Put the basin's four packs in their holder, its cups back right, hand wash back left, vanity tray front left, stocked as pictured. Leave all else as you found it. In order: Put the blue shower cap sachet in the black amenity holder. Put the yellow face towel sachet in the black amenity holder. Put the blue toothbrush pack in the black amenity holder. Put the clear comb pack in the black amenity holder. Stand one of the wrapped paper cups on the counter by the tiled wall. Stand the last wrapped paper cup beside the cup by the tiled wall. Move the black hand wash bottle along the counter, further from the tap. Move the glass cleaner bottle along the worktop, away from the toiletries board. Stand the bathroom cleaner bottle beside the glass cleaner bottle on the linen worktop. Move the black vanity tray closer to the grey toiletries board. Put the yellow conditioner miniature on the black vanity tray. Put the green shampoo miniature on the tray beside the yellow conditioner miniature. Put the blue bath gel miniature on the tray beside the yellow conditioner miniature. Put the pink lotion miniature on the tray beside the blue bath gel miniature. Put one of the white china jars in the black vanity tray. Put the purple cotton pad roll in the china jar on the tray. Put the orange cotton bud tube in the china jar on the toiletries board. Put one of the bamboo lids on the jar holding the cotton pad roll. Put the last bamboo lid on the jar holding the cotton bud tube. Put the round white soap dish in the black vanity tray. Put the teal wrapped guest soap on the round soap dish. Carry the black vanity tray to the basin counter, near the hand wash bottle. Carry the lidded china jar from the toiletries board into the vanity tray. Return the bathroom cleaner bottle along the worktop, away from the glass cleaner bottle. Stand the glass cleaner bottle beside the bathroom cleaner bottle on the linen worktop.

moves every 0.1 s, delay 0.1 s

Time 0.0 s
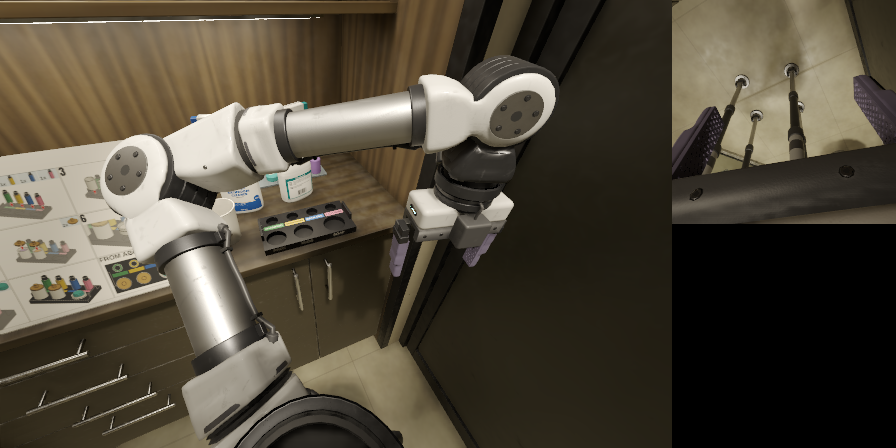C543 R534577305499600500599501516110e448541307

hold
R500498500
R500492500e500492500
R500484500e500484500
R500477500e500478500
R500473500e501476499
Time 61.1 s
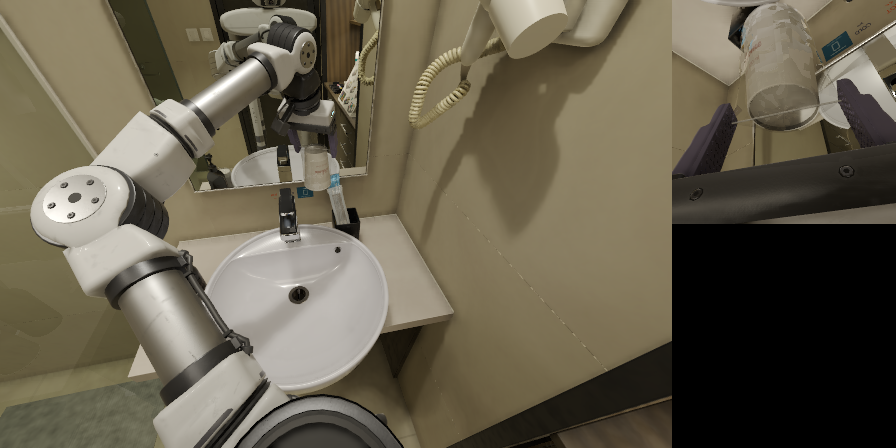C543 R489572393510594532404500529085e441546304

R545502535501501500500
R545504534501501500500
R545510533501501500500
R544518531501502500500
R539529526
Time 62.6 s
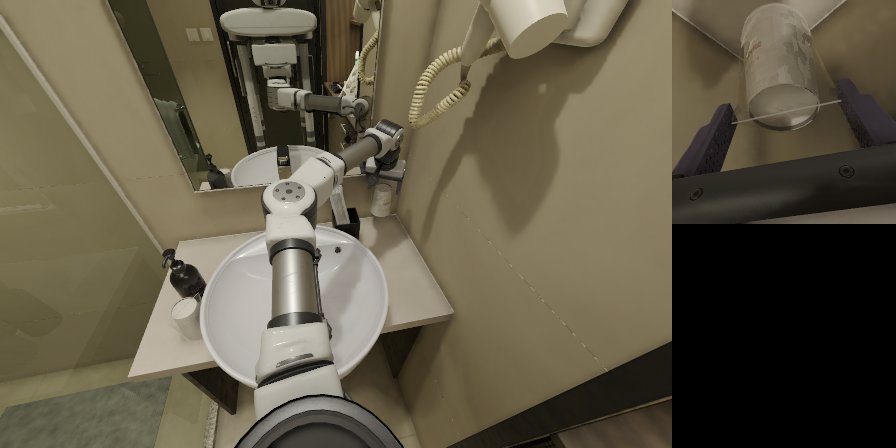C543 R539628423511594532405500532085e480573330

R508525502
R504519501
R503518501
R502518501
R502516500
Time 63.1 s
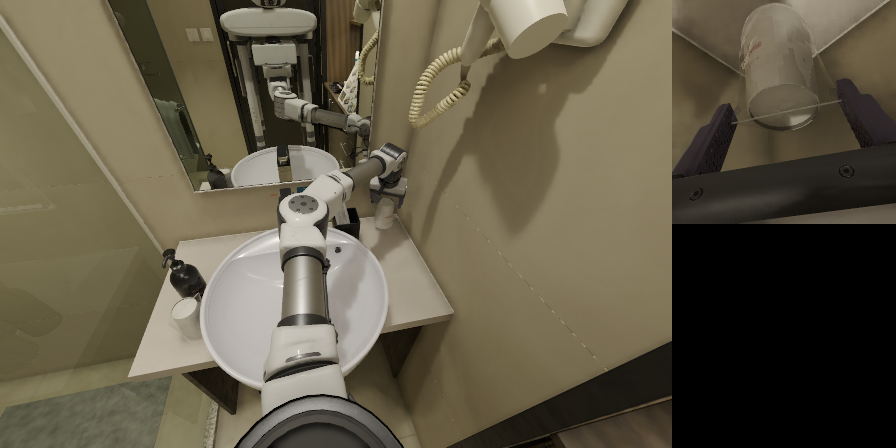C543 R542639423511594533405500532085e483579331

R501510500
hold
R499500500
hold
R499500500500500500517
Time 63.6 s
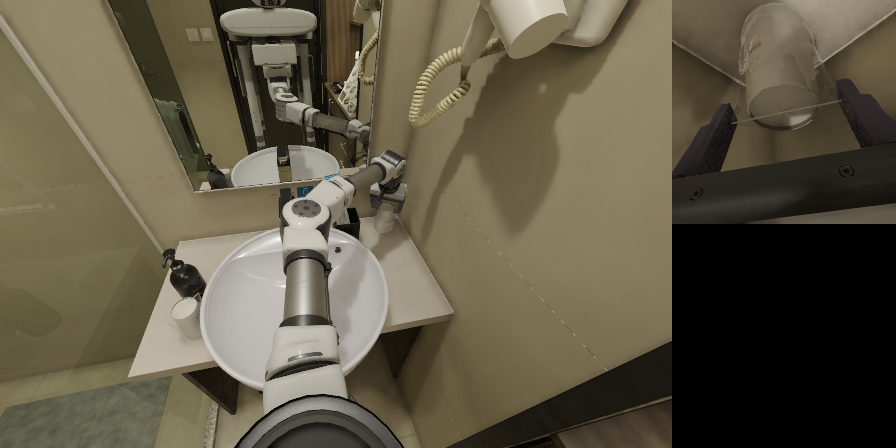C543 R542642424511594533405500532085e483580331

R500500500
hold
hold
hold
hold
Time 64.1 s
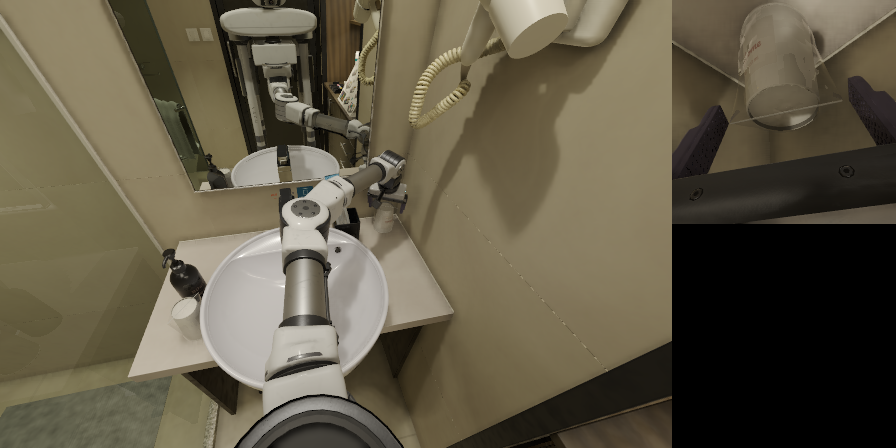C543 R542642423511594533405500532102e483580331

R500498499
R498487495
R495474489
R487468478500502499500
R478470467501505499500
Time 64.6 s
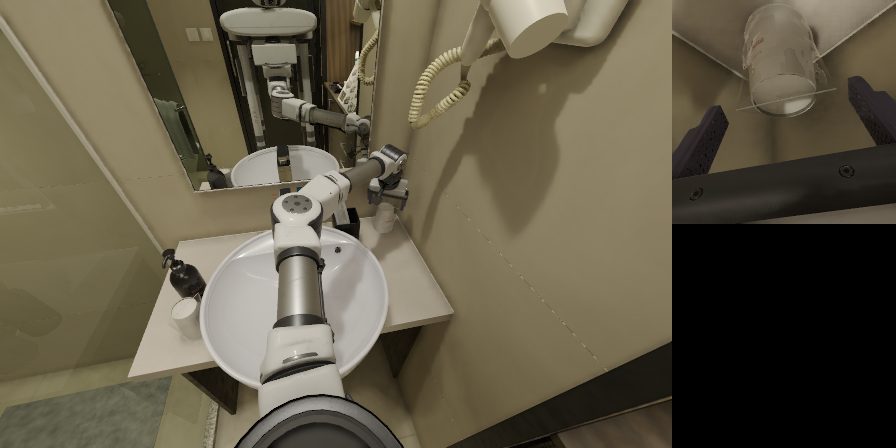C543 R539634419512594533406500533102e476575330

R471473460501506499500
R470474458501507499500
R471475458501507499500e448490474
R471476458501507498500e451491471
R470476458501507498500e454489468
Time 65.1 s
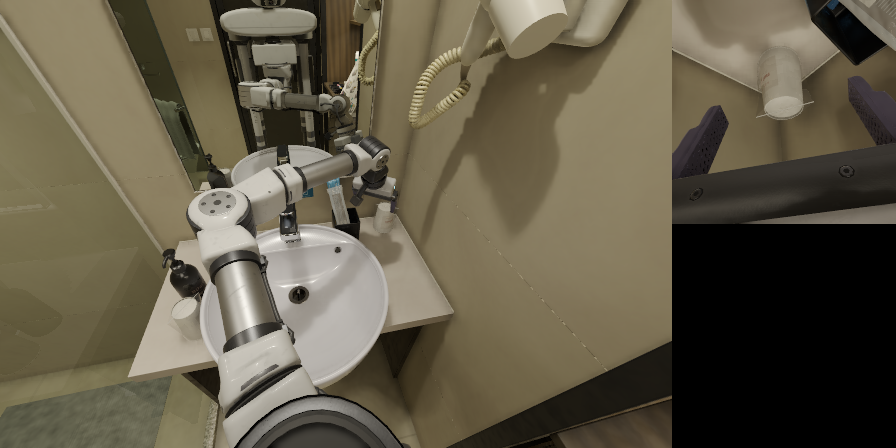C543 R523618395518592535411501545102e448567317

R470475458501507499500e457490466
R470475457501507499500e460491464
R469476458501506499500
R468479458501506499500
R467481458501506499500
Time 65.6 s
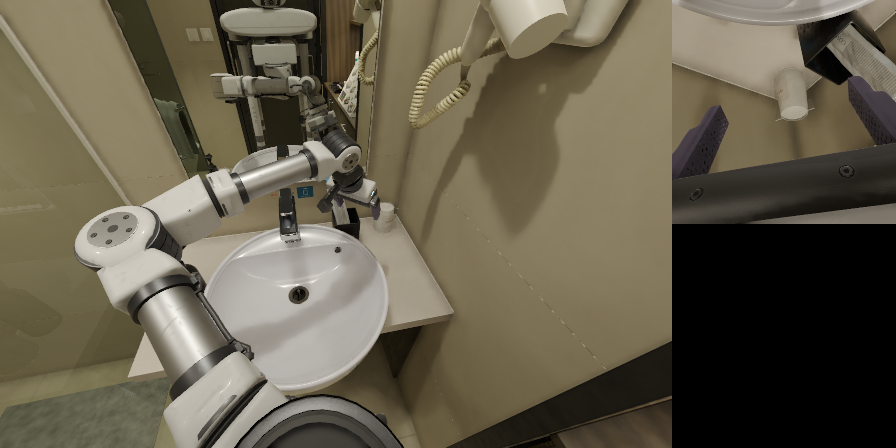C543 R509607375523591535416501554102e427562297

R465484458501505499500
R463487458500504499497
R462490459500503499496
R461492459500503499500
R460492459500503499500
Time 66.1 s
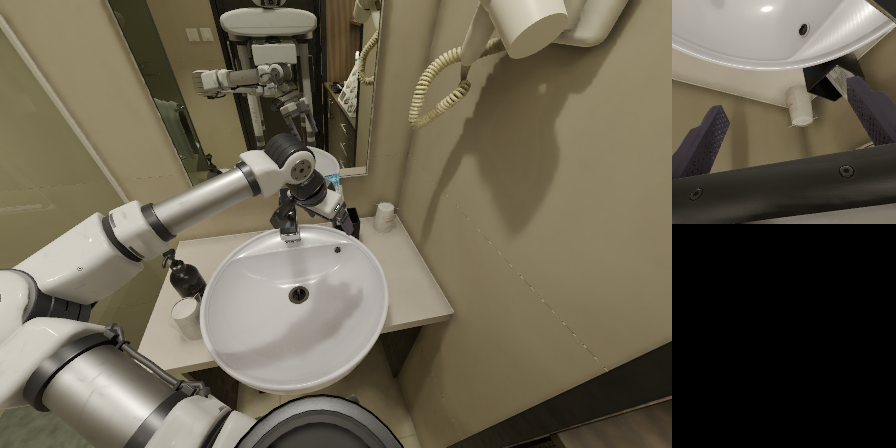C543 R490601353527590535420501559098e412565270

R459492459500503500497
R460493459500503500500
R460493459500503499497
R460493460500503499500e495525445
R459493460500502500497e499524446
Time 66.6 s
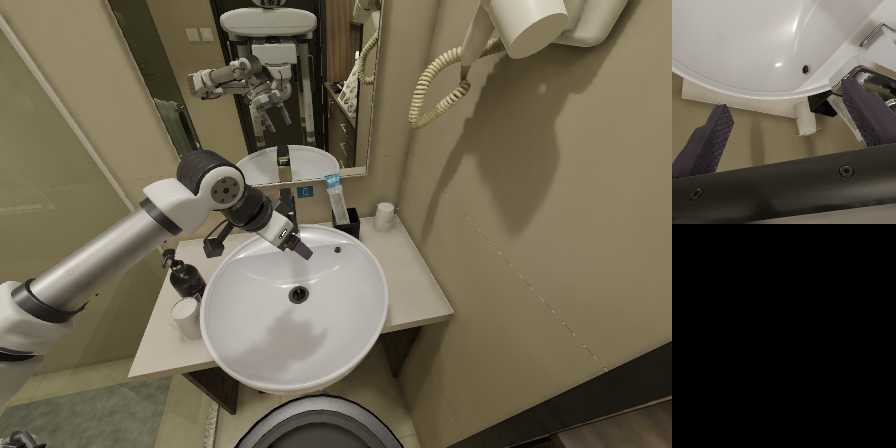C543 R470597331530589535423501563092e406574240

R457497462500503500500e503525448
R455501466500503499497e506526451
R452511474501503499500e509528459
R451519482501503500497e509530467
R452528491500504500500e508529480
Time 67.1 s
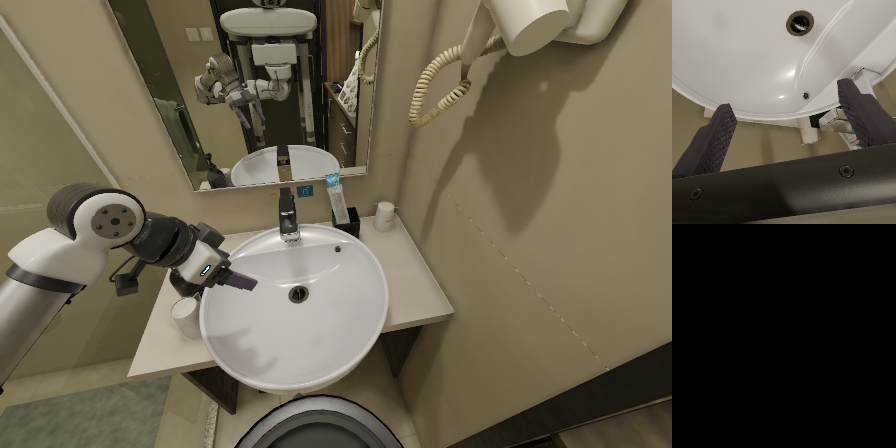C543 R446600315532588535426500567083e409588217

R454533499500504499497
R455536504500503500500
R456538505501502500497
R456537506501503500500
R456537506501503500497
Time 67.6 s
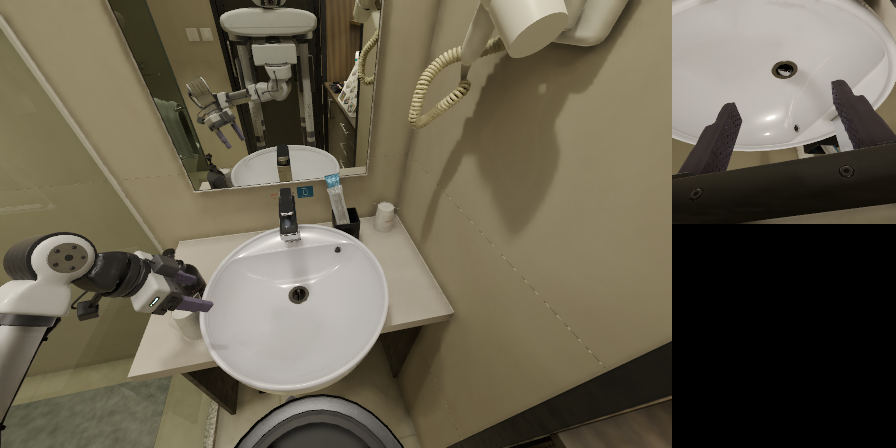C543 R421620316536587534431501572074e412602214

R457537506500503500500
R459535505500502500500
R466528504501502501500
R476521503
R487511502
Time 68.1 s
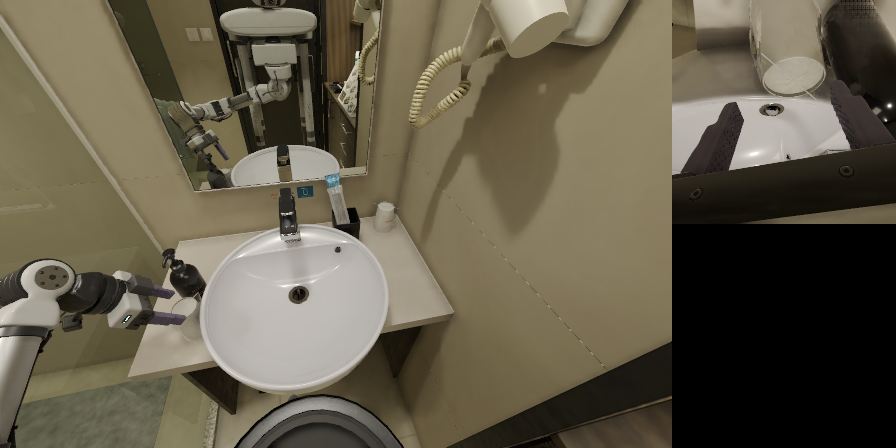C543 R404634318538587533434500575074e413608218

R495504501500500500500
hold
hold
R501506501500503500500
R502513502500505500500
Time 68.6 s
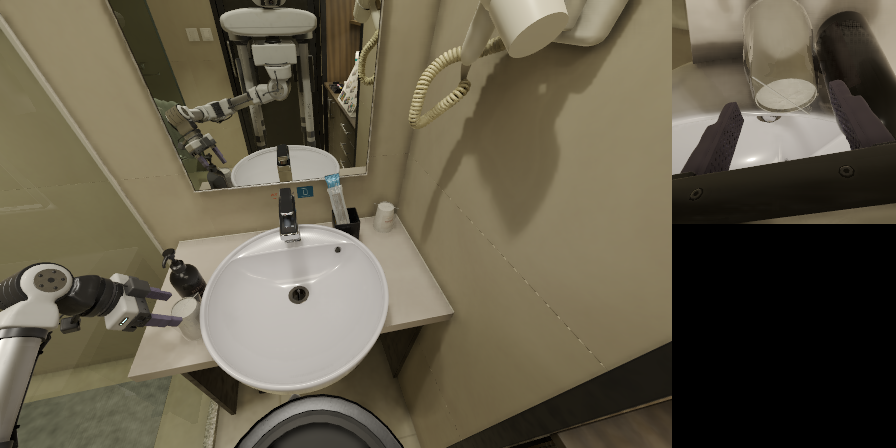C543 R403637319539586532436500577074e413608219

R505518504500504500500
R508517506
R509515507
R507513506
R504508504
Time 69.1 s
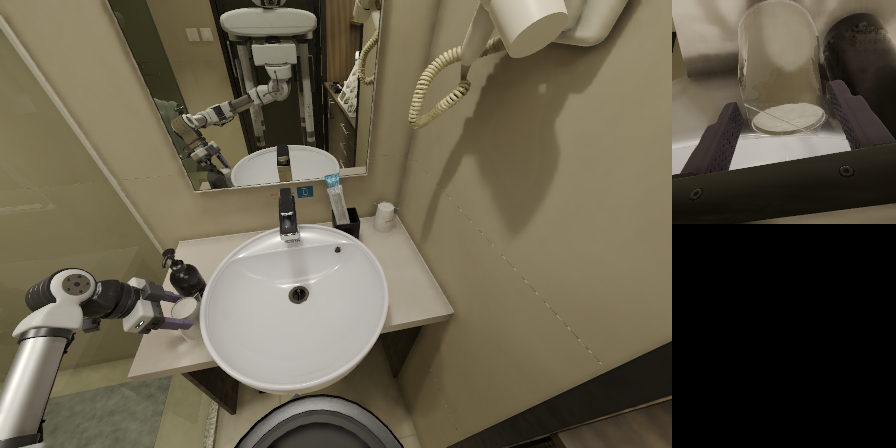C543 R406645321539586531438500578074e414612220

hold
hold
R500500499500500500497
R500500499500500500496
hold
hold
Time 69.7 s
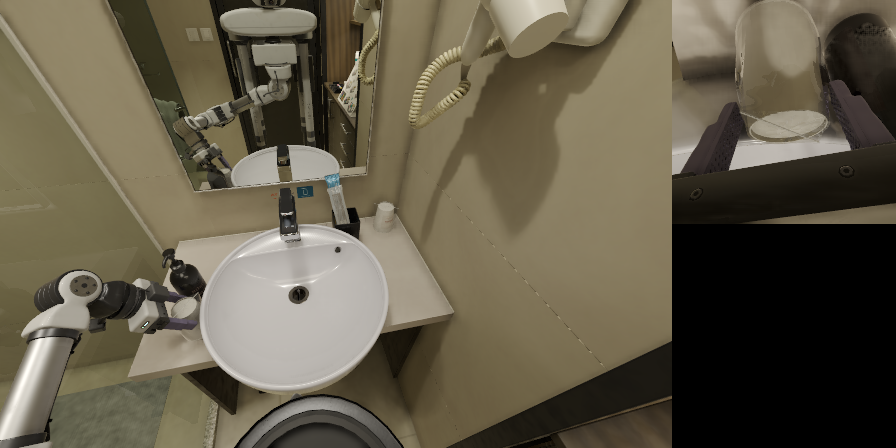C543 R407645321539586531438500578070e414613220

R500500500500500500497
hold
R500500500500500500497
hold
R500500500500500500497
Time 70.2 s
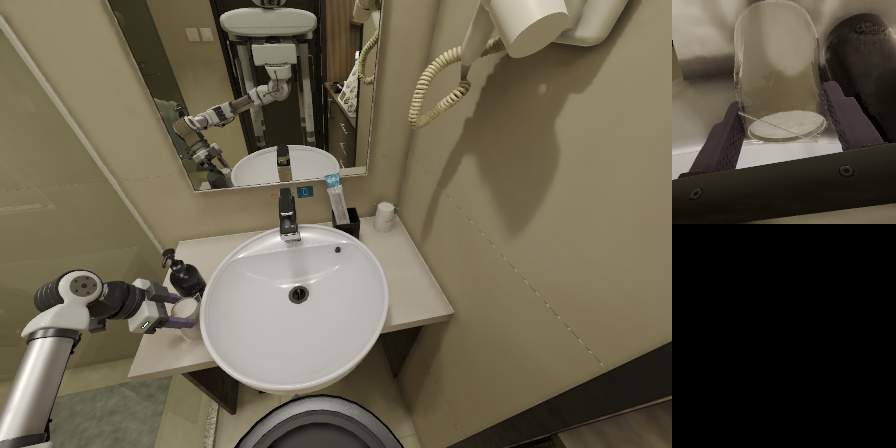C543 R407645321539586531438500578063e414613220

hold
hold
hold
R500500500500500500497
R500500500500500500496
R500500500500500500508
hold
R500500500500500500508
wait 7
R496492498
R492482496
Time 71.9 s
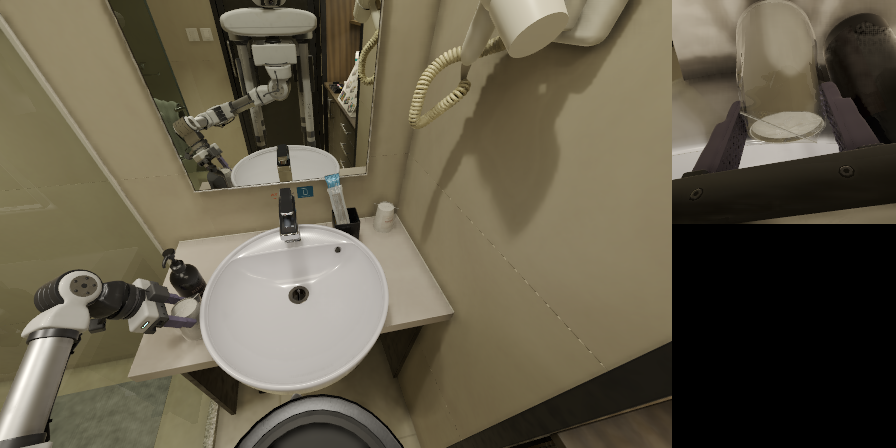C543 R406644321539586531438500578061e414612220

R489471494
R490464494
R497456496
R506451499
R511447501
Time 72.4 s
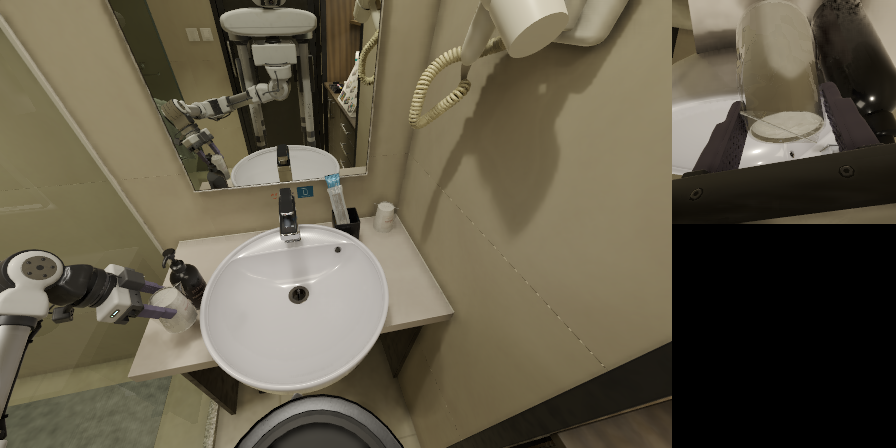C543 R404622319539587531438500578061e410601220

R513446502
R513446502
R514446502
R515446504
R518448506
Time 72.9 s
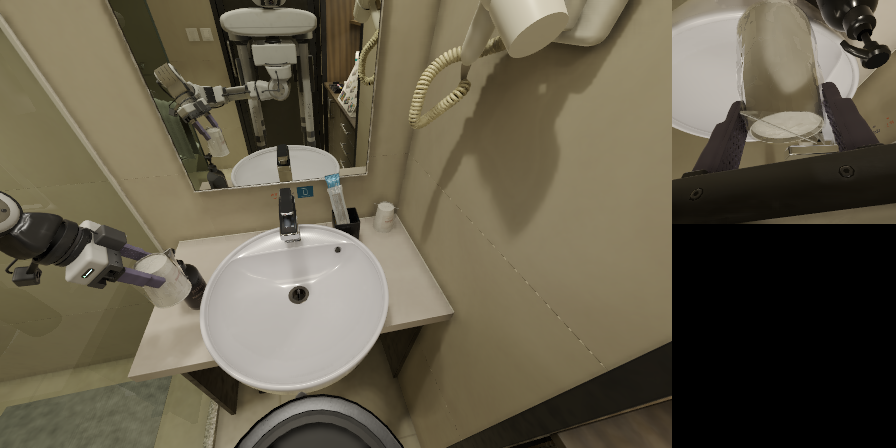C543 R412593320539587531438500578061e407586224

R524453511
R532460517
R539472524
R543483529
R545491532
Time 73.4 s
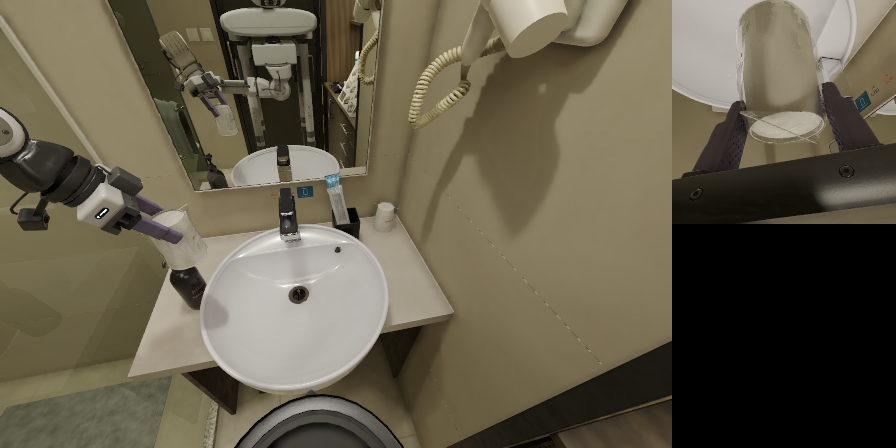C543 R428578330539587531438500578061e406573235

R546495532500499500500
R546497532
R546497532501499499500
R546497532
R546497532
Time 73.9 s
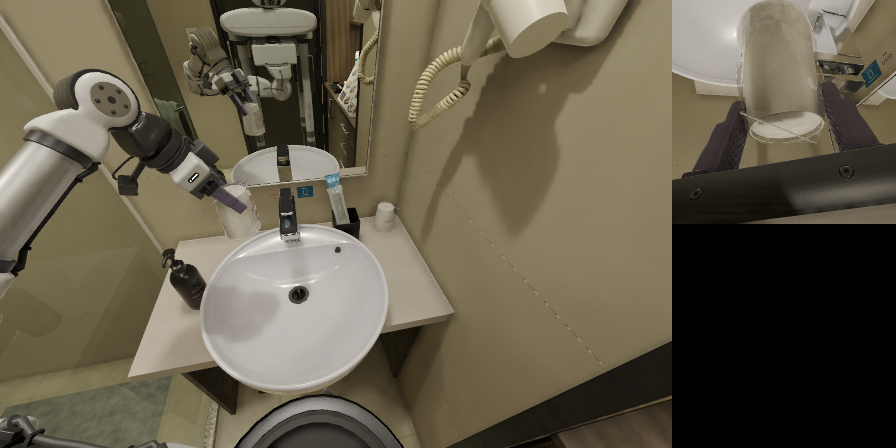C543 R452576347539587531437500577061e407566252

R546496532500499500500
R545496533
R545496532
R546496532
R546497532501499500500
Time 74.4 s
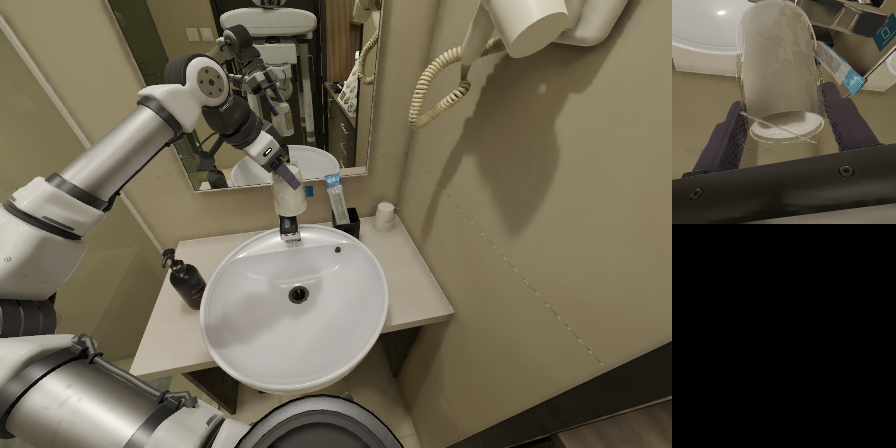C543 R476574365538587531436501577061e414558274

R545496533
R545496532
R546496532
R546496532500499500500
R546497532
